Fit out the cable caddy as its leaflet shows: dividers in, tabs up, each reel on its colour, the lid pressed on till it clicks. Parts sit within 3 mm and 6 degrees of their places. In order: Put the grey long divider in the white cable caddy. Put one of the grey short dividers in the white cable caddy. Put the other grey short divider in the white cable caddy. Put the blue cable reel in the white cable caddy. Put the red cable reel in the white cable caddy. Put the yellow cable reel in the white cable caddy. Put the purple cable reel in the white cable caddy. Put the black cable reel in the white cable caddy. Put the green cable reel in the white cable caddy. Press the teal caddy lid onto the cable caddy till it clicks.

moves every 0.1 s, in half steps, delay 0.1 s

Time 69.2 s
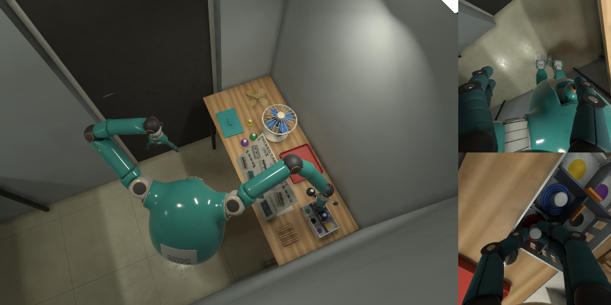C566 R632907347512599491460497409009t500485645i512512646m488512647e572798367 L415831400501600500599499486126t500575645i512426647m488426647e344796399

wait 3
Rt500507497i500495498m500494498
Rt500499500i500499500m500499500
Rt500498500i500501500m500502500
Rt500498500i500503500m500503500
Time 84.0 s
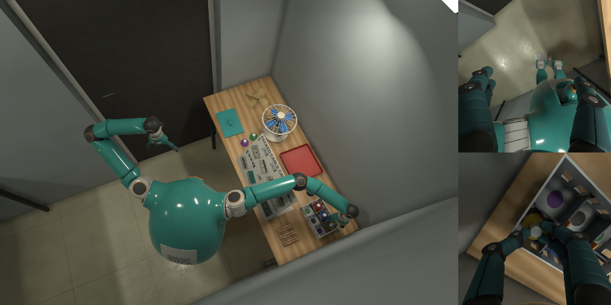C566 R648907319491599488408497540012t500485646i512516646m488513647e587835359 L415831400501600500599499486126t500575645i512426647m488426647e344796399

Rm500504500
Rt500498500
Rt500498500i500499500
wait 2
R500486502t500498500
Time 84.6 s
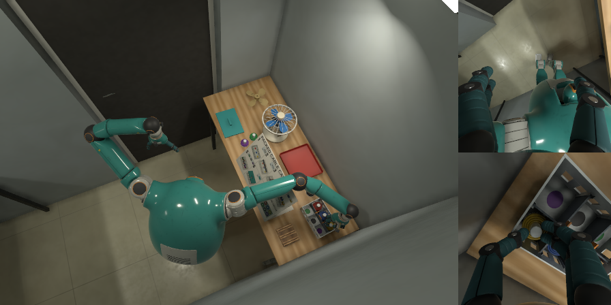C566 R647907319491599488408497540018t500482645i512518646m488517647e587835359 L415831400501600500599499486126t500575645i512426647m488426647e344796399

R500460502
R492438511m500502500
R478428531
R464434556502500500500i500501500
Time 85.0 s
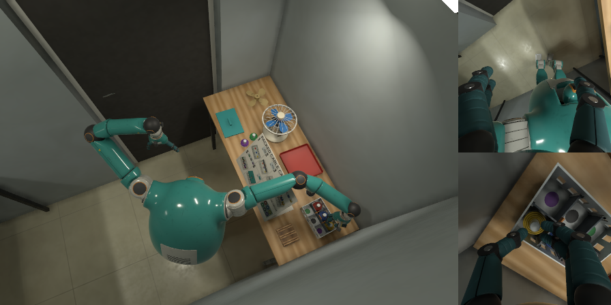C566 R647899320492599488408497540020t500480646i512518646m488517647e586831361 L415831400501600500599499486126t500575645i512426647m488426647e345796399

R452448576
R446460587
R444468589502500500500
R442470589
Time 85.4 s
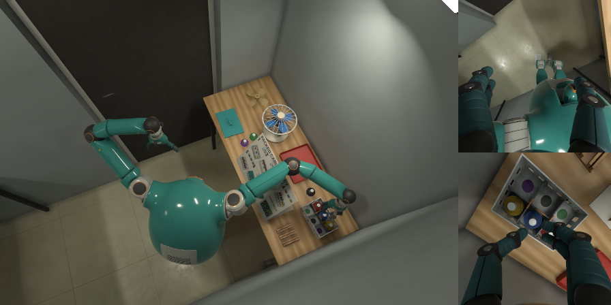C566 R637887335492599489408497540021t500480646i512519646m488519647e576823377 L415831400501600500599499486126t500575645i512426647m488426647e345796399

R442472587
R444474589502500502500
R442476589
R444476589
